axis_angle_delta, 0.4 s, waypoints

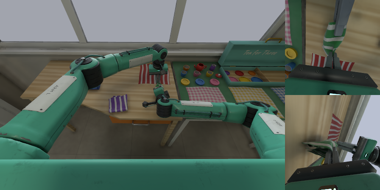R 595 -104 848, 90 -1 -44, 40 40 82, 3. L 676 -104 846, -3 -7 -100, 0 100 -7, 4. Base. Head 0 52. Camera 131 -1 1395, 61 0 -79, 0 -100 0

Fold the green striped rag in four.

right position: 0.0 2.2 -1.5; rotation: -0.88 0.17 0.44 13.5; gripper: 0.4
left position: 0.0 2.2 -1.4; rotation: -1.00 0.00 -0.01 5.8; gripper: 0.0
